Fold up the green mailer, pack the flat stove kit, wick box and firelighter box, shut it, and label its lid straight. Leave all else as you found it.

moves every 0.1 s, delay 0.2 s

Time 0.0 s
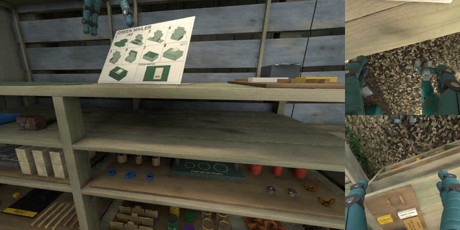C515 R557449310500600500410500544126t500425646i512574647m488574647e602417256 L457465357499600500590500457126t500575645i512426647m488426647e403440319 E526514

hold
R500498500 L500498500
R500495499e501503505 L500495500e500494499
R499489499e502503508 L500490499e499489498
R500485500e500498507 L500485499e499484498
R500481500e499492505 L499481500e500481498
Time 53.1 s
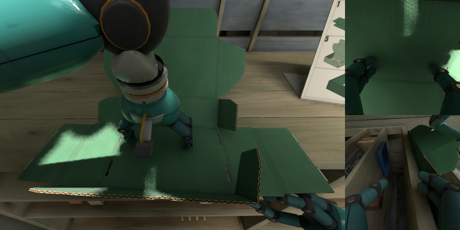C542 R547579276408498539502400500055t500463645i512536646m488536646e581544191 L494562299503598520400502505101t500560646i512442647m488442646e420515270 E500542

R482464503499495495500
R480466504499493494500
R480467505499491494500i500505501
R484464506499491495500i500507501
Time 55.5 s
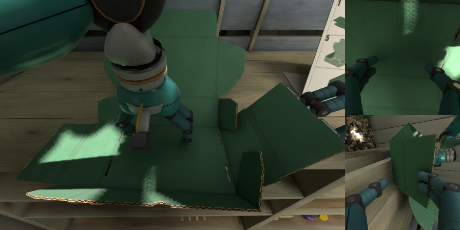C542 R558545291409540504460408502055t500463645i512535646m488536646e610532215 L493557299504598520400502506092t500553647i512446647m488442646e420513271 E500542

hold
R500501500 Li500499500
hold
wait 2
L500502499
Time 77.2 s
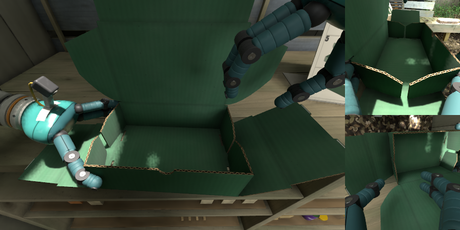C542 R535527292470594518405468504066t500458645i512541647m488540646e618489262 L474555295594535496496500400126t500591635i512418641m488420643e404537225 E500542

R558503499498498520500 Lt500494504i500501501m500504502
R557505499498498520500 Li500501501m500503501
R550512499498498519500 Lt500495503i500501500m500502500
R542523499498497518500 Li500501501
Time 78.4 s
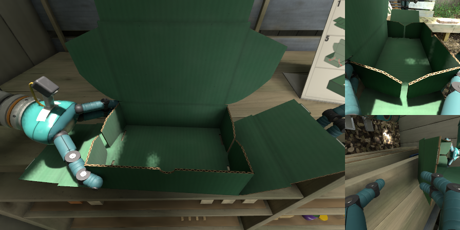C542 R573552290426567503433426503066t500458645i512541647m488540646e637496218 L475555295594535496496500400126t500591636i512416640m488418642e404537225 E500542

hold
Li500501501m500502501
Lt500496502i500501500m500501501
Li500501500
R500500500 Lm500501500
Lt500497502i500500501
Lm500503501
R500500500 Lt500496503i500504502m500504502
hold
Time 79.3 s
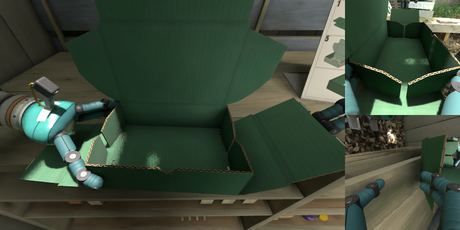C542 R571552290429571503429429503066t500458645i512541647m488540646e637495220 L475555295594535496496500400126t500590636i512413639m488417641e404537225 E500542

Li500503501m500503501
R498500500500501503500t500505500i500495500m500496500 Lt500496502i500501500m500502501
R494499500500501508500 Li500499500m500501501
R487497500501500514500t500501500i500499500m500499500 Lt500497502
R481494501501500517500t500507500i500495500m500494500 Lt500496503i500503502m500504502
R476492502501500517500t500513498i500490499m500489499e490522499 Li500506503
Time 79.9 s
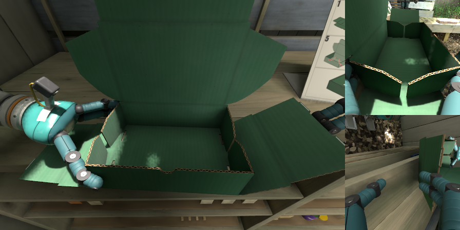C542 R570552290426567504433426503060t500461645i512538647m488538646e636496219 L475555295594535496495500400126t500590636i512414639m488417641e404537225 E500542

R471490501501500516500t500516497i500488498m500487498e490520501 Li500504502m500503502
R468489502500500512500t500496500i500502500m500503500 Lt500496502i500502500
R467488502500500506500 Li500501500m500502501
R465489502500500501500t500490502 Lt500497502i500499500m500502501
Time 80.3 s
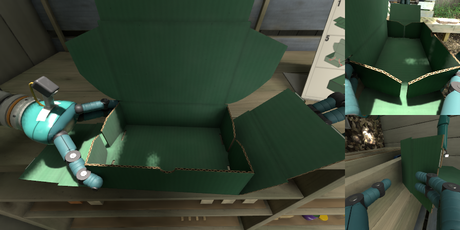C542 R559548290412547505453412502039t500473644i512529646m488529645e632505218 L475555295594535496496499400126t500591636i512415640m488417641e404537225 E500542

R464492502500500497500
R464496502500500493500 Lt500496503i500503502m500504502
R465499502500500488500i500503501m500503501 Lt500495503m500504502
R468502501499500484500 Lt500495503i500506503m500503501
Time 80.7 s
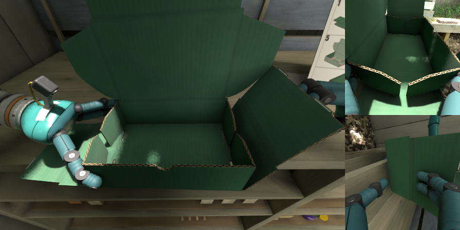C542 R544543291410544505456410502053t500464645i512534646m488534646e629509222 L474555295594535496496500400126t500591635i512412638m488416641e404536225 E500542

R473506501499500481500 Li500504502
R476510500499500481500i500508502m500507502 Lt500492505
R480513499499500481500i500514503m500514503 Lt500488508i500507504m500506503
R484517498499500483500i500521505m500520505
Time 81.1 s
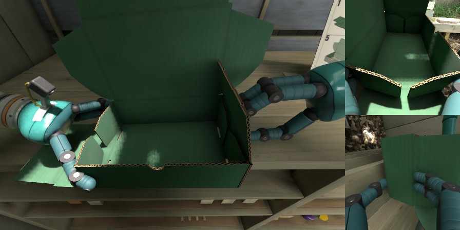C542 R533544293421562504439421502045t500463646i512526644m488526644e628504234 L472555295593535496496499400126t500595632i512411637m488415640e403536225 E500542

R487522498499500487500i500526506m500525505
R490524498499500491500i500524505m500524504
R499512501m500510500 Lt500491506
Ri500501500m500502500 Lm500507504
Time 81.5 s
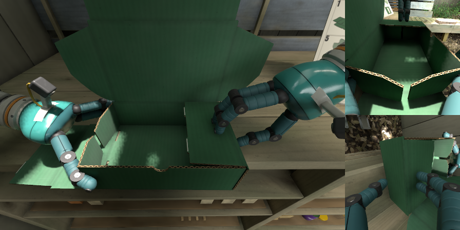C542 R528551293437577503423437503059t500463646i512539647m488539648e624503245 L474555295594534495495499400126t500593634i512412637m488415640e404536225 E500542

Ri500497500m500497500
Ri500494500m500494500
Ri500491499m500492499 Lt500492505
Ri500490499m500490499
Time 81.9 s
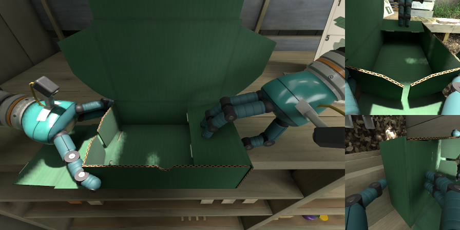C542 R528553293440580504420440503068t500463646i512548648m488548648e623504246 L475555295594535495495500400126t500593634i512412637m488415640e404537225 E500542

Ri500490499m500490499
Ri500490499m500490499
R501501500499500498500t500503500i500499500m500499500
R500503500499500492500t500505500i500502500m500502500
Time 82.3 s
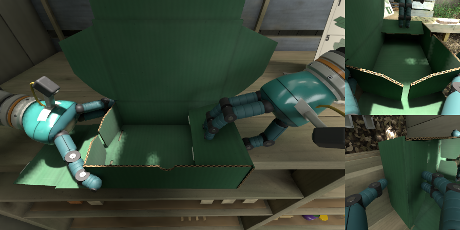C542 R528553293440580504420440503061t500463646i512542647m488542647e623504246 L475555295594535496496500400126t500593634i512412638m488415640e404537225 E500542

R498506500499500485500t500505500i500503500
R497508500499500483500t500505500m500501500 Lt500493505m500508504
R498509500499500482500t500505500
R500509500499500482500t500505500
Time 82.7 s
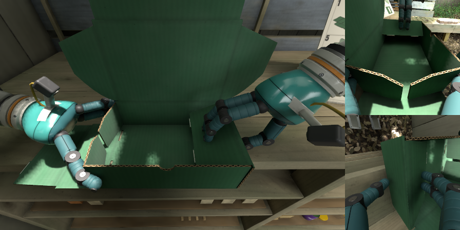C542 R528554293449586503414449504058t500467646i512543647m488543647e620503250 L475555295594535496496500400126t500593634i512412638m488415640e404537225 E500542

R500508500499500483500t500506500m500499500 Lm500507503
R500507500499500485500t500506500
R501506500499500487500t500506500
R502504500500500491500t500506500m500499500
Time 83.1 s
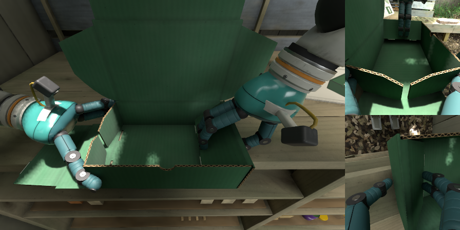C542 R528558293472596502404472505053t500473646i512543647m488544646e612503260 L475555295594535496496499400126t500593634i512412638m488416640e404537225 E500542

R502502500500500496500t500506500 Lt500493504
R504501500500500501500t500506500
R505501500500500506500t500506500 Li500506504m500507504
R506500500500500511500t500506500i500499500m500499500
